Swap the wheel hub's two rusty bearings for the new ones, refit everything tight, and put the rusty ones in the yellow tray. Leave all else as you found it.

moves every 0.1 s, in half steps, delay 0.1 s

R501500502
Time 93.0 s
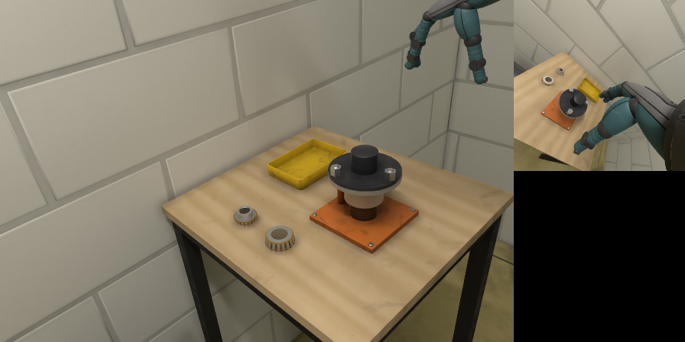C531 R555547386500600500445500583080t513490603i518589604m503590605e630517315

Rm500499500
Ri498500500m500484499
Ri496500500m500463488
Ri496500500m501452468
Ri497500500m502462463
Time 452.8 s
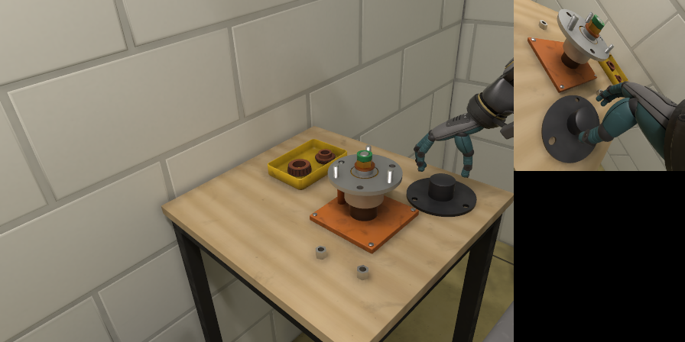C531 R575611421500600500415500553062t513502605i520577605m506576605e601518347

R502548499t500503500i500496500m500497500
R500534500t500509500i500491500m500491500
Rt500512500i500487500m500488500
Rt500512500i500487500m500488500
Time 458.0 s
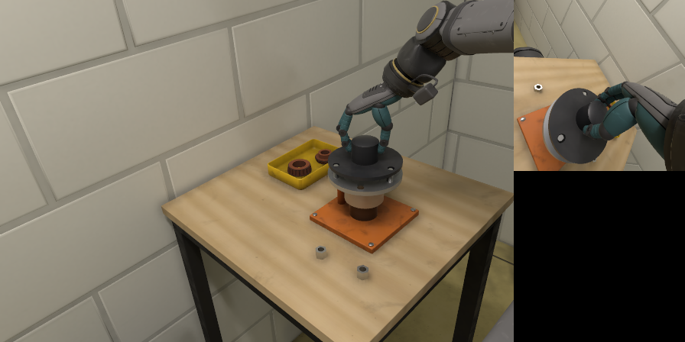C531 R536587411500600500411500546039t512513604i521564605m505565606e578527326

hold
hold
hold
hold
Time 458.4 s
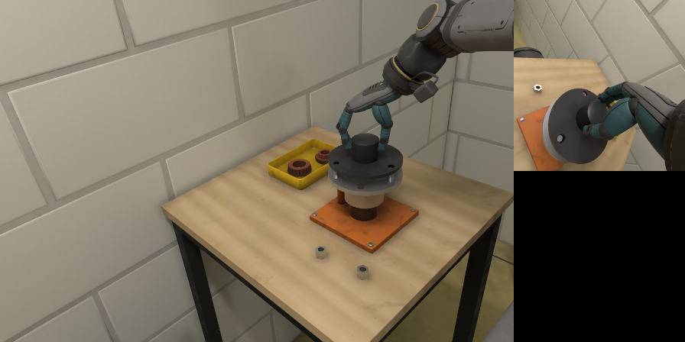C531 R536586411500600500411500546039t512513605i521564605m505564606e578527326

R501486502
R501476502
R501468502
R501468502
R501476502
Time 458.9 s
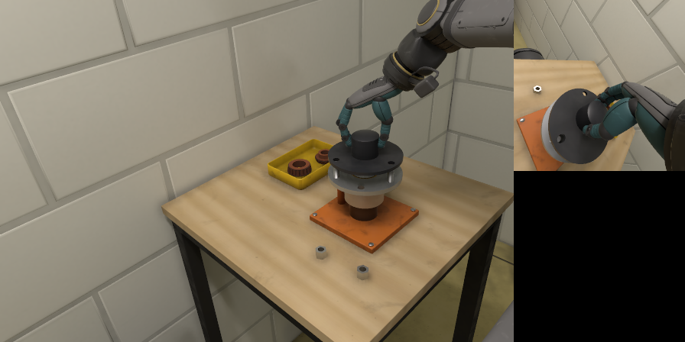C531 R536582411500600500411500546039t512513605i521564605m505564606e578527326

hold
R501490502
hold
hold
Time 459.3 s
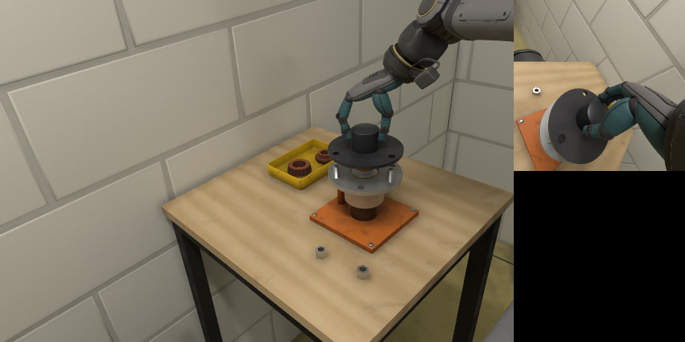C531 R536581411500600500411500546039t512513605i521564605m505564606e578527326

hold
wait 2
Rt504528493i497485497
hold
hold
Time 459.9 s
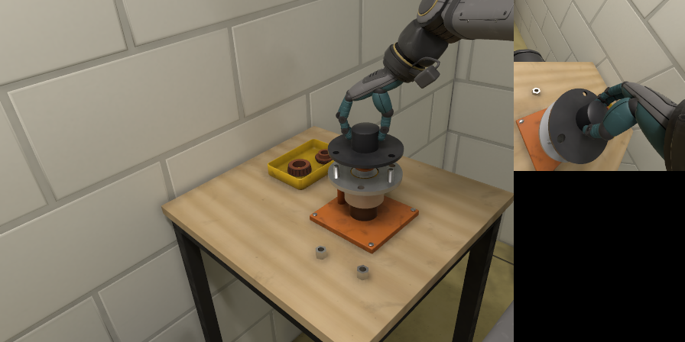C531 R536581411500600500411500546039t514513605i520564605m505564606e578527326

R502498499
R502502499503502501500
R502508499503504501500
R501510502
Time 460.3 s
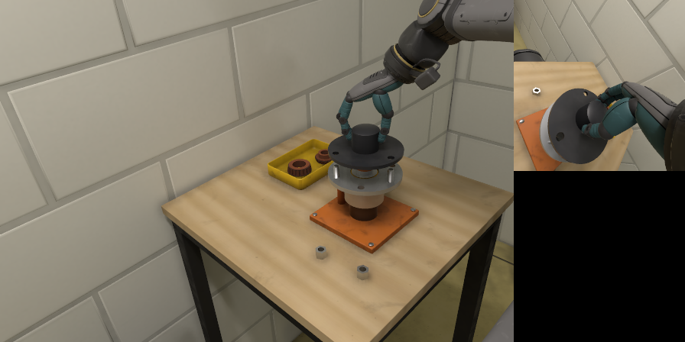C531 R536582411499600501412499547039t514513605i520564605m505564606e577528325

R501510502
R501510502t501528492
R501510502
R501510502
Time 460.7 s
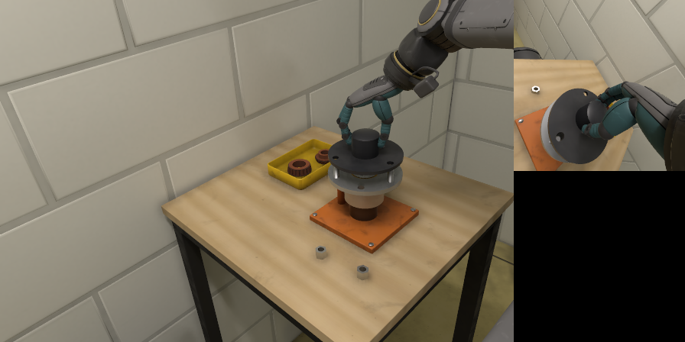C531 R536584411500600501412499548039t514513605i520564605m505564606e577528325

R500510500
R500510500
R500510500
R501494502
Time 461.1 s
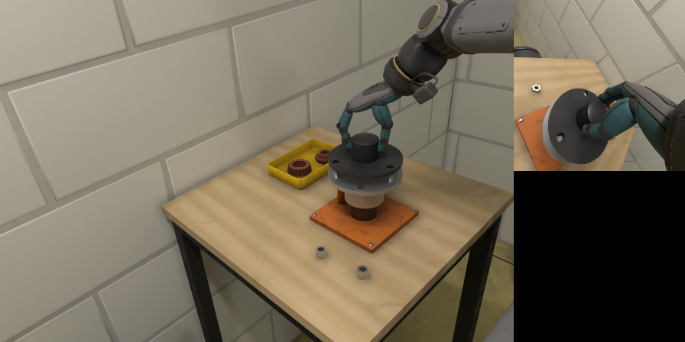C531 R536586410499600501412499548039t514513604i520564605m505564605e577527325

Rt500528493
hold
hold
hold
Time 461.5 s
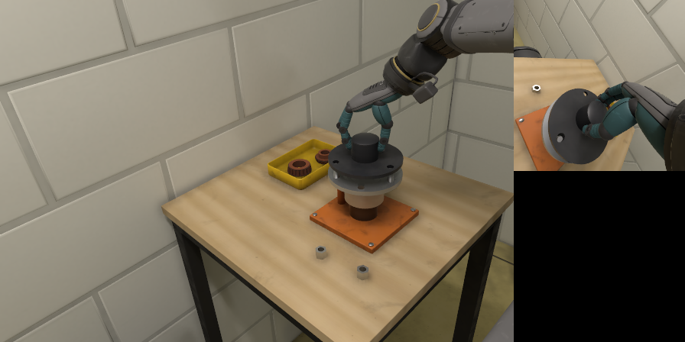C531 R536585411500600501412499548039t512512605i520564605m505564605e577528325

hold
hold
R501496502
R501498502
R501500502
